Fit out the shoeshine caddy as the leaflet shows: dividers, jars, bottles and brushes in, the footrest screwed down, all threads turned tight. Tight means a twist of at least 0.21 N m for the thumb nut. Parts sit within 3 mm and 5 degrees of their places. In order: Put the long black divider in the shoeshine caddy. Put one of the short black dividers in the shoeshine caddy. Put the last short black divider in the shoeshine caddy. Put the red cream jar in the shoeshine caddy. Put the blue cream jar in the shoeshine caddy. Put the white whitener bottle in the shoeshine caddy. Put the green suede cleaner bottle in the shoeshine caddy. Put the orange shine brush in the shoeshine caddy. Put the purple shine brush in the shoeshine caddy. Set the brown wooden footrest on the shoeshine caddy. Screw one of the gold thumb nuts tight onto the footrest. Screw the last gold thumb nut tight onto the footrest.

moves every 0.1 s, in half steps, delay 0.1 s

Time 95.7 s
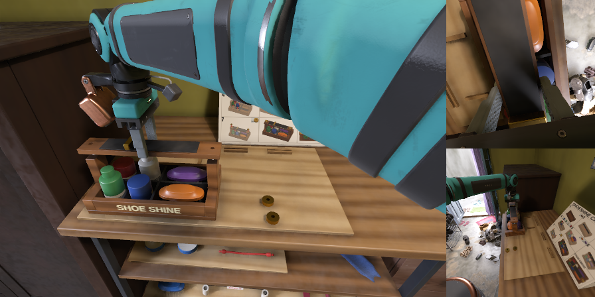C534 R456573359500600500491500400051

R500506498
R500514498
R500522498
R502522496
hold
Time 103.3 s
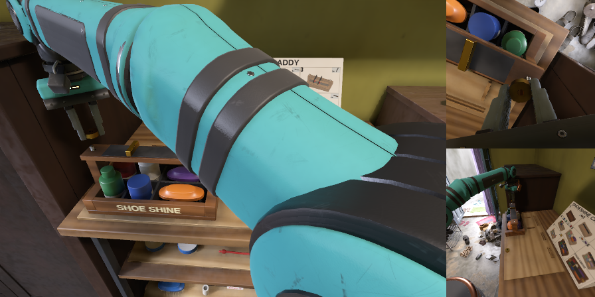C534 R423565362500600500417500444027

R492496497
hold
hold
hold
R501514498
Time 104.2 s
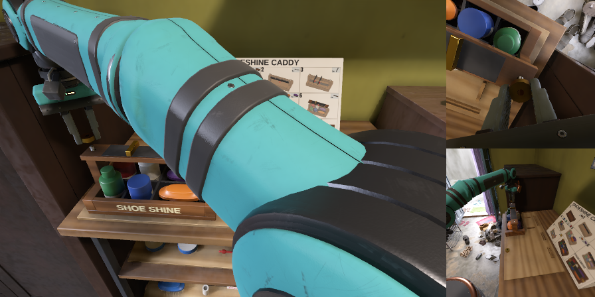C534 R422570363500600500417500445027

R501518498500506500500
R501510498502542501500
R501506498502584501500
R501500498502616501500
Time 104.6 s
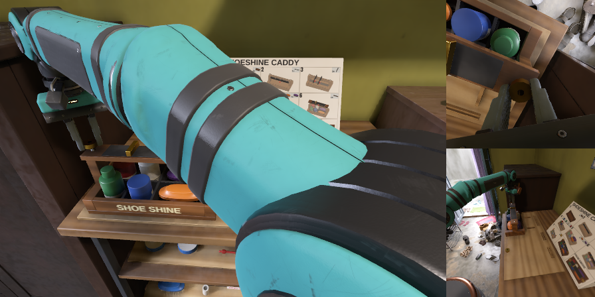C534 R422573362500600500411500455027

R501498498500630500500
R500498498500634500500
R502498498500634500500
R502498498500634500500
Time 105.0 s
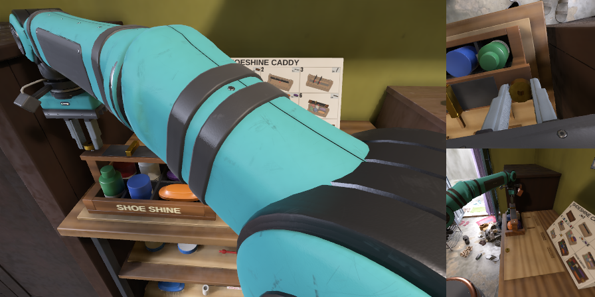C534 R422573362500600500403500526027

R501498497500634500500
R501498497500636500500
R503498497500636500500
R502498497500636500500
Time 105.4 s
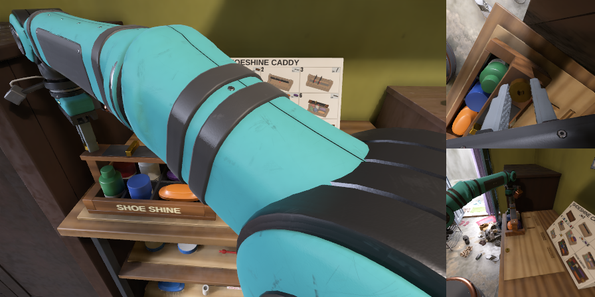C534 R422573362500600500440500580027

R502498496500636500500
R503498497500636500500
R502498496500628500500
R501498496500592500500
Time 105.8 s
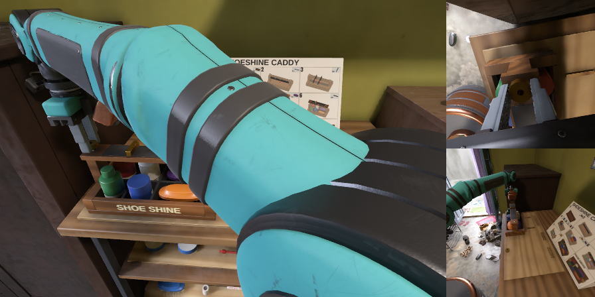C534 R422573362500600500513500599027

R501496497500552500500
hold
R503496496
hold
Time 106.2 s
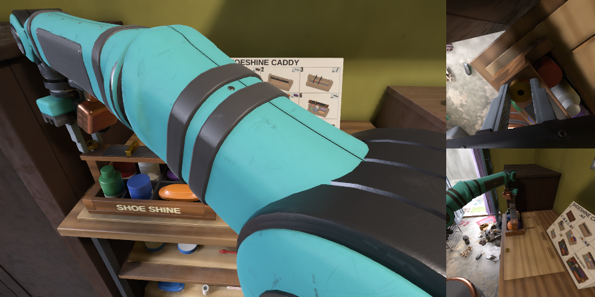C534 R422573362500600500551500586027

hold
R502498496500500500514
hold
hold
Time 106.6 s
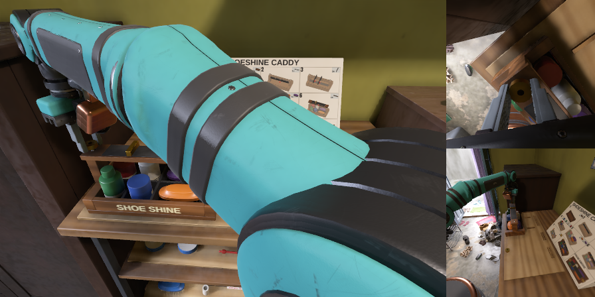C534 R422573362500600500551500586037

R501496497
R501496497502474499500
R499496498502430499500
R499496498500388500500
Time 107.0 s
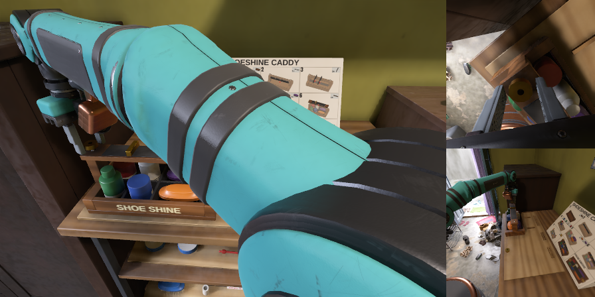C534 R422573362500600500540500592041

R499496498500364500500
R501498498500356500500
R502496498500354500500
R503496496500352500500
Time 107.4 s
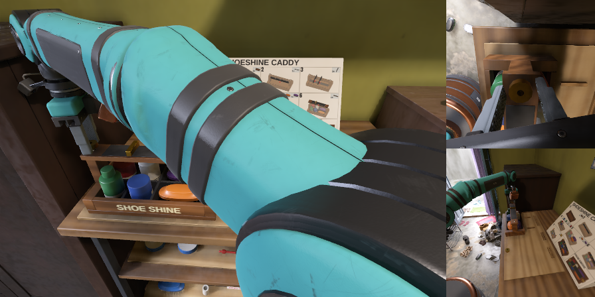C534 R422573362500600500463500593041

R501496498500352500500
R502496497502352501500
R500496497501352501500
R501496497501358502500
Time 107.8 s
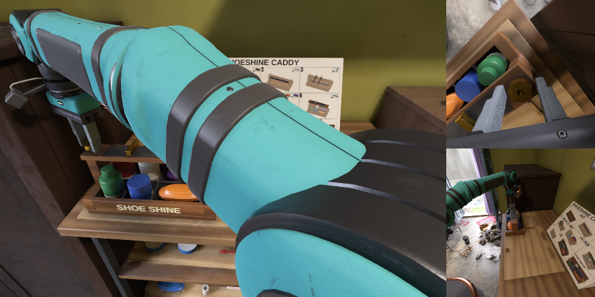C534 R422573362500600500406500535041

R501496497500382500500
R502498498500412500460
R502496498500448500500
hold
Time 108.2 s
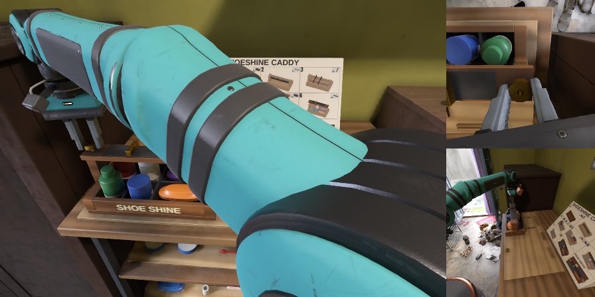C534 R422573362500600500402500479027

hold
R501496496500506500500
R501496496500544500500
R501496496502586500500
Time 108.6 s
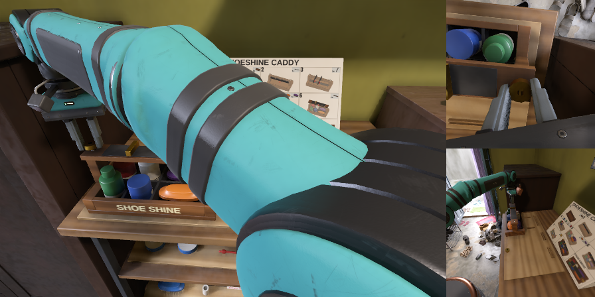C534 R422573362500600500402500481027

R500496498500618500500
R500496498500632500500
R502496498500636500500
R501496497500638500500
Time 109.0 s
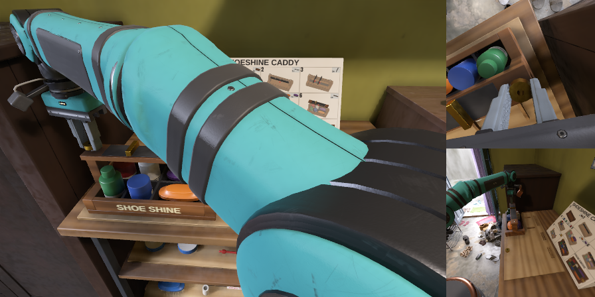C534 R422573362500600500413500549027

R501496497500638500500
R500496497500638500500
R500496497500638500500
R501496498500638500500
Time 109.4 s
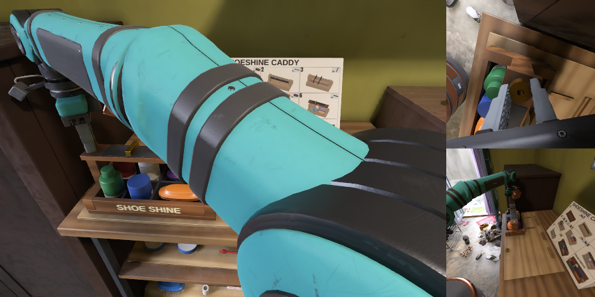C534 R422573362500600500463500593027

R501496498500638500500
R500496498500632500500
R502496498500596500500
R501496497
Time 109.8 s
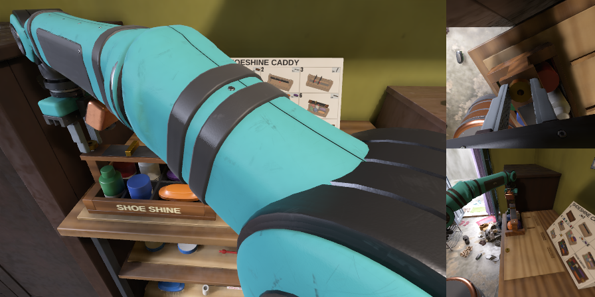C534 R422573362500600500543500590027

hold
R501496497500506500500
hold
hold
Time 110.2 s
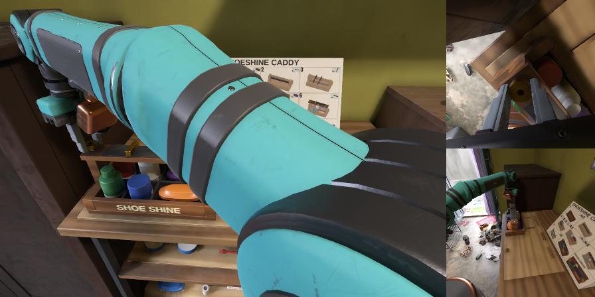C534 R422573362500600500551500586027

hold
R501496497500500500515
R501496497500500500514
hold
hold
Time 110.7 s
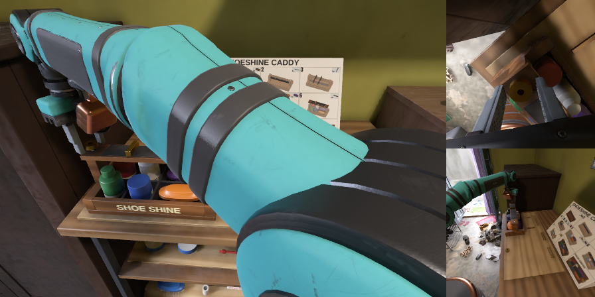C534 R422573362500600500551500586041

R501498497502476499500
R501498497502430499500
R501496497500390500500
R501496497500364500500
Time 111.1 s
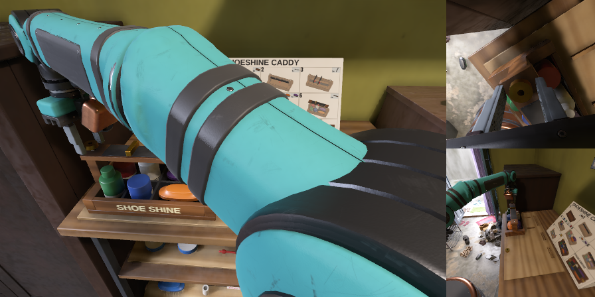C534 R422573362500600500532500595041

R501496498500356500500
R502496496500352500500
R501496496500352500500
R501496496500352500500
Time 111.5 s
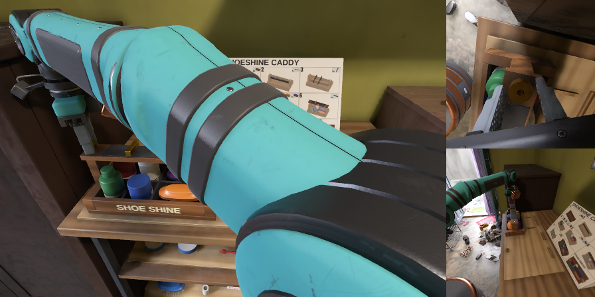C534 R422573362500600500445500583041

R501498498502352501500
R501498499501352501500
R501496497501358502500
R501496497500382500500
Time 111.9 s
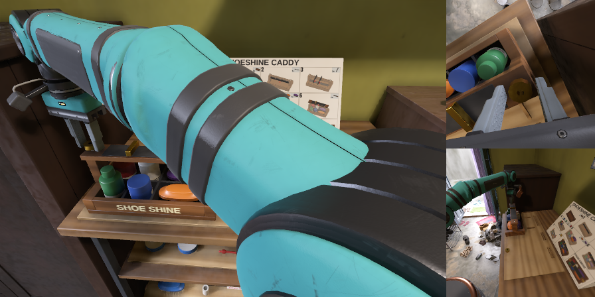C534 R422573362500600500401500515041

R502496498500412500460
R502498498500448500500
hold
hold
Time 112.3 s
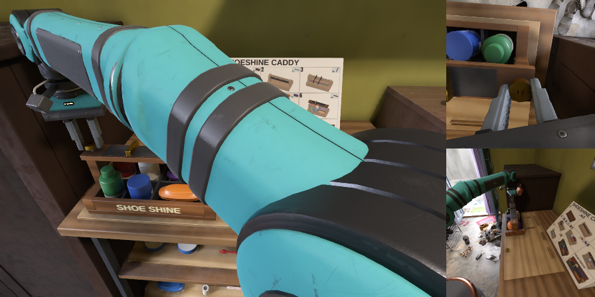C534 R422573362500600500403500476027

R501496496500506500500
R501496496500544500500
R501498496500586500500
R501498496500618500500
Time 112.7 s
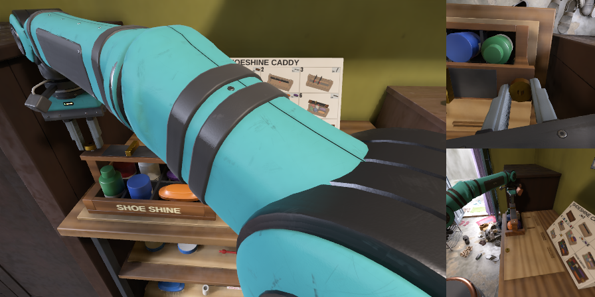C534 R422573362500600500400500495027

R500498496500632500500
R502498498500636500500
R501498497500638500500
R501498497500638500500
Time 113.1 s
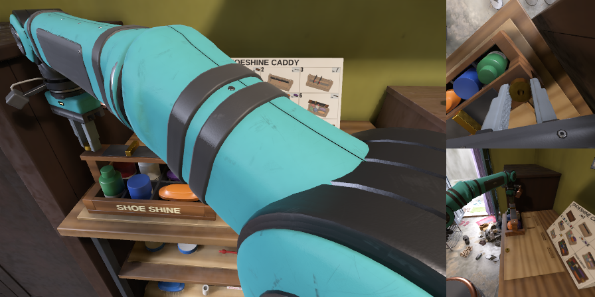C534 R422573362500600500424500565027

R500498497500638500500
R500498497500638500500
R501498498500638500500
R501498496500640500500
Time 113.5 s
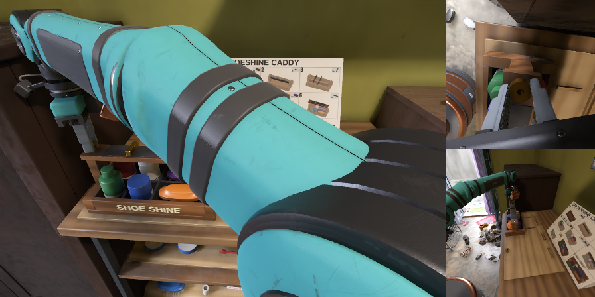C534 R422573362500600500492500600027

R500498498500632500500
R500498498500596500500
hold
R501496497
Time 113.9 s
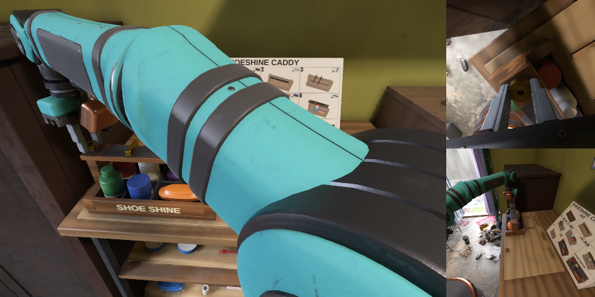C534 R422573362500600500549500587027

hold
hold
hold
R501496497500500500515
R501496497500500500514
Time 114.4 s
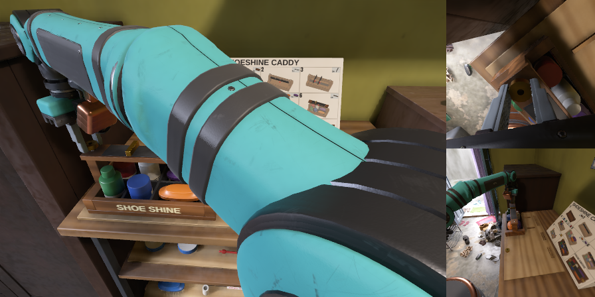C534 R422573362500600500551500586027

hold
hold
R501498497500476500500
R501498497500432500500
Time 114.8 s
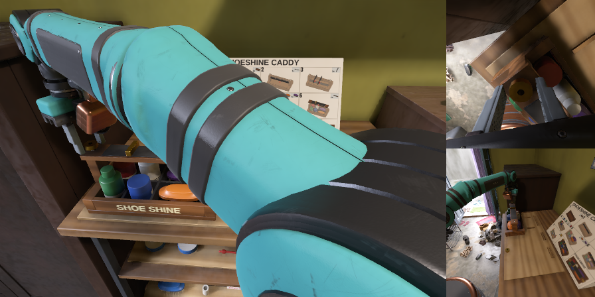C534 R422573362500600500551500586041

R501498497500390500500
R501496497502364499500
R501496498502356500500
R502496496502352500500
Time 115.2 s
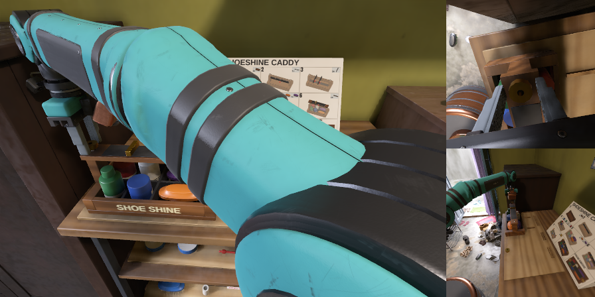C534 R422573362500600500484500599041

R503496496500352500500
R501496496500352500500
R501496498500352500500
R501498499500352500500
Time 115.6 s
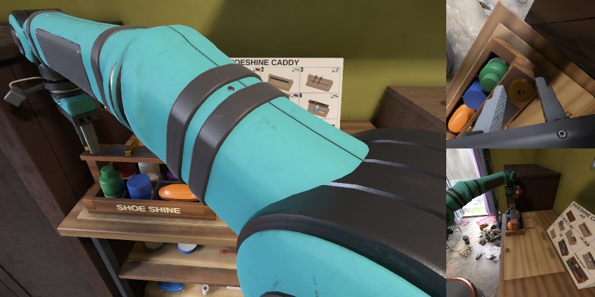C534 R422573362500600500416500554041

R501498497500358500500
R501496497500382500500
R502496498500412500460
R502496498500448502500
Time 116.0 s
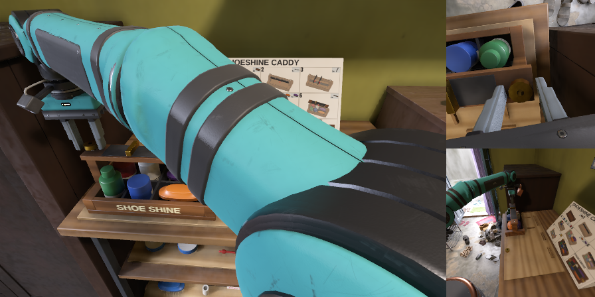C534 R422573362501600500401501486039

hold
hold
R500496498500506500500
R501498496500544500500
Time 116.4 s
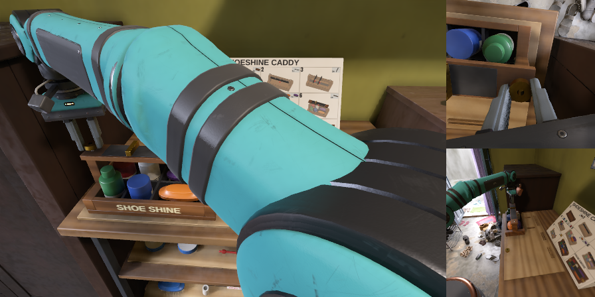C534 R422573362500600500403500476027

R501498496500586500500
R501498496500618500500
R500498498500632500500
R502498498500636500500
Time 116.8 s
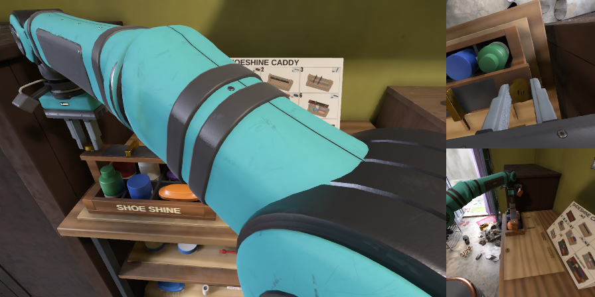C534 R422573362500600500405500531027

R501498497500638500500
R501498497500638500500
R500498497500638500500
R501498498500638500500
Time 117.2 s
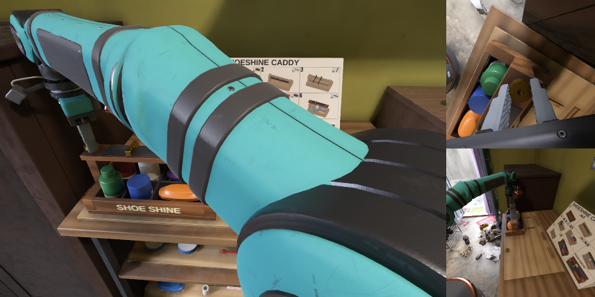C534 R422573362500600500454500589027

R501498498500638500500
R501498498500640500500
R500498498500632500500
R502498498500596500500
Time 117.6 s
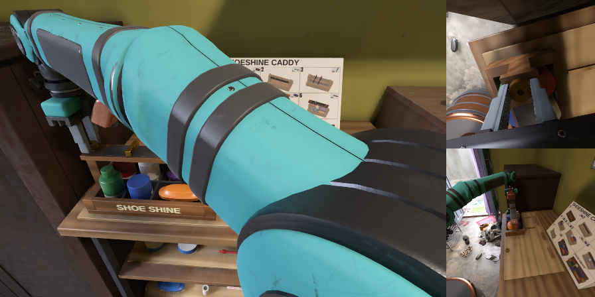C534 R422573362500600500530500595027

hold
hold
hold
hold
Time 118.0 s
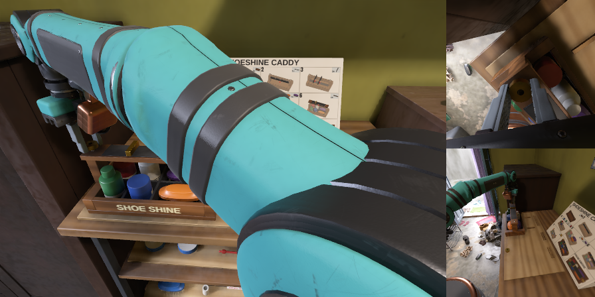C534 R422573362500600500551500586027

hold
R501496497502500499514
hold
hold
hold
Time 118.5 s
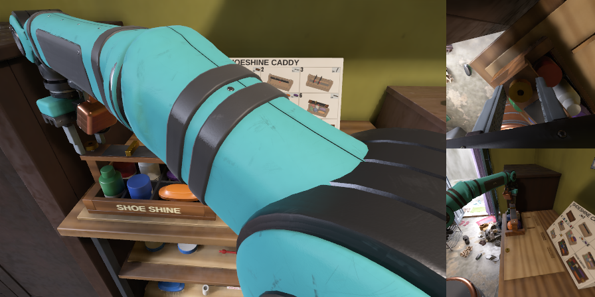C534 R422573363500600500551500586041

R501496497500476500500
R501498497500432500500
R501498497500390500500
R501498497500364500500
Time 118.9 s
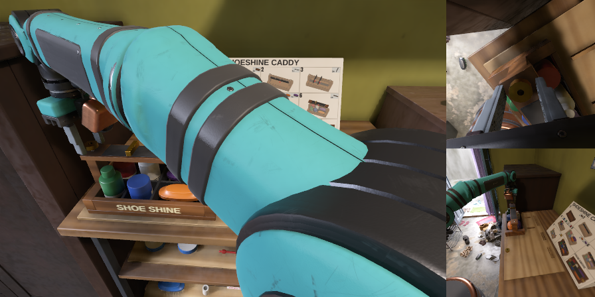C534 R422573363500600500524500597041

R501496498500356500500
R502496496500354500500
R501496496500352500500
R501496496500352500500
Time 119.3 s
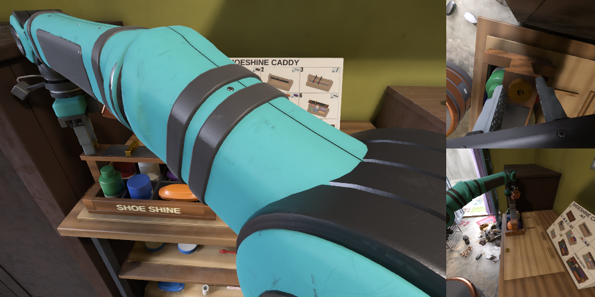C534 R422573362500600500445500584041

R501496498500352500500
R501498499500352500500
R501496497501358502500
R501496497501382502500
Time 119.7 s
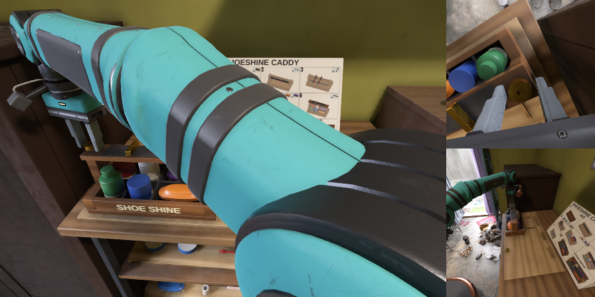C534 R422573363500600500401500515041

R501496496500412500460
R502496498500448500500
hold
R500498498
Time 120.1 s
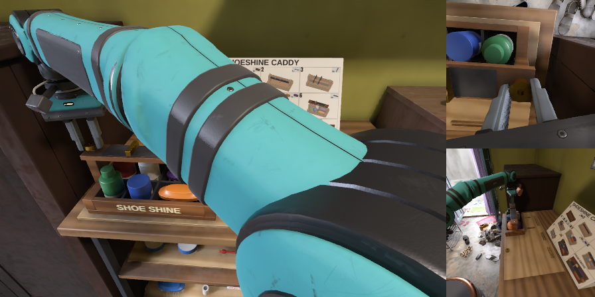C534 R422573362500600500403500476027

R500498498502506500500
R500498498502544500500
R500498498500586500500
R500498498500618500500
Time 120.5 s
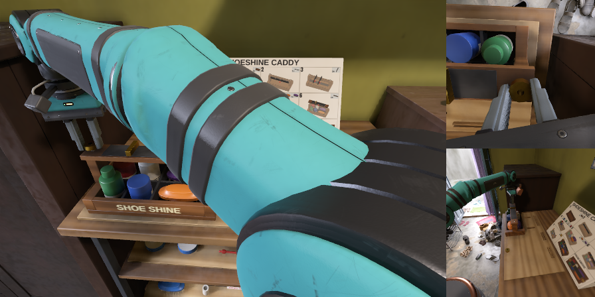C534 R422573362500600500401500488027

R500498498500632500500
R502498498502636500500
R501498497502638499500
R501498497500638500500
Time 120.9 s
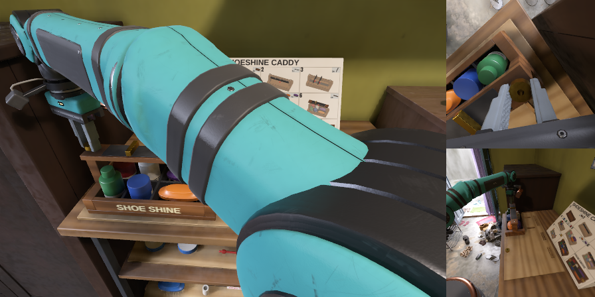C534 R422573362500600500424500565027

R502498499500638500500
R501498498500638500500
R501498498500638500500
R501498496500640500500
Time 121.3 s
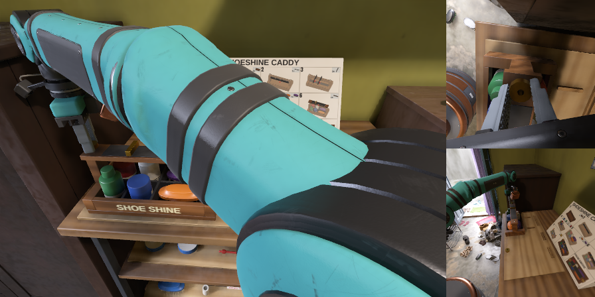C534 R422573362500600500492500600027

R502498496500632500500
R502498498500596500500
hold
hold
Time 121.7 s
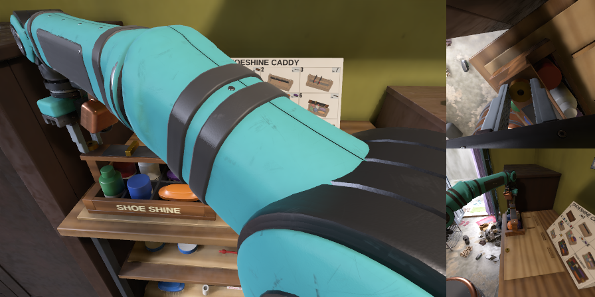C534 R422573362500600500549500587027

hold
hold
hold
R501498497500500500514
hold
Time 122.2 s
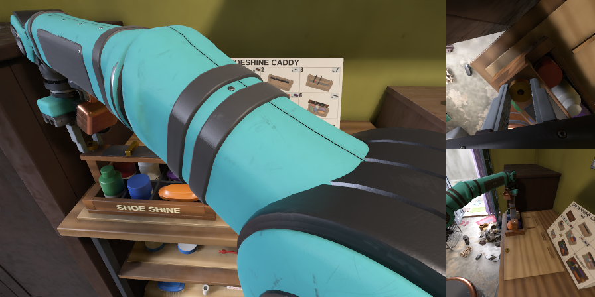C534 R422573362500600500551500586027

hold
hold
R502496496502476499500
R502496496502432499500
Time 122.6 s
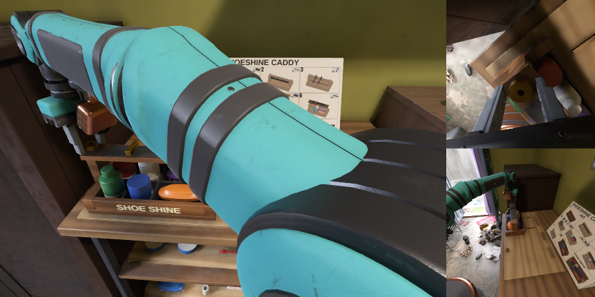C534 R422574363500600500549500587041

R501496497500390500500
R501496497500364500500
R501496498500356500500
R502496496500352500500
